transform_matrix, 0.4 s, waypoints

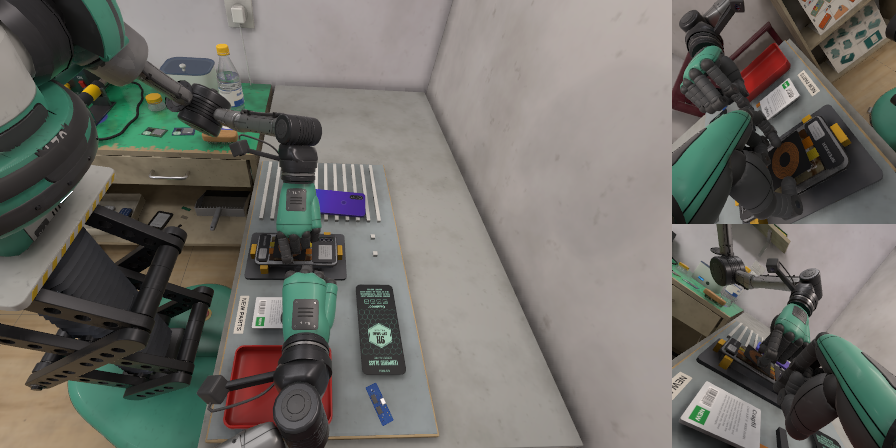R 432 -72 71, -1 64 -77, 1 77 64, 0, tips 21 44 81, 17 47 124, 6 44 74, -10 40 66, -22 38 60. L 409 31 44, 0 1 -100, -1 100 1, 25, tips 16 -19 107, 17 -73 106, 6 -45 65, -10 -42 58, -22 -41 52. Base. Camera 457 -335 538, 6 65 -75, 100 -2 6
right matrix: -1.000 0.008 -0.008 0.432 0.001 0.772 0.635 -0.072 0.012 0.635 -0.772 0.071; gripper: 0.000; thumb: 0.021 0.044 0.081; index: 0.017 0.047 0.124; middle: 0.006 0.044 0.074; ring: -0.010 0.040 0.066; little: -0.022 0.038 0.060
left matrix: -1.000 -0.007 0.002 0.409 -0.007 1.000 0.013 0.031 -0.002 0.013 -1.000 0.044; gripper: 0.025; thumb: 0.016 -0.019 0.107; index: 0.017 -0.073 0.106; middle: 0.006 -0.045 0.065; ring: -0.010 -0.042 0.058; little: -0.022 -0.041 0.052
base: 0.000 0.000 0.000

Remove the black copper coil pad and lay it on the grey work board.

right matrix: -1.000 0.009 -0.009 0.432 0.001 0.772 0.635 -0.073 0.012 0.635 -0.772 0.071; index: 0.017 0.047 0.125; little: -0.022 0.038 0.059
left matrix: -1.000 -0.007 0.000 0.409 -0.007 1.000 0.016 0.030 0.000 0.016 -1.000 0.049; thumb: 0.016 -0.019 0.106; index: 0.016 -0.074 0.107; middle: 0.007 -0.045 0.071; ring: -0.010 -0.041 0.063; little: -0.022 -0.040 0.056
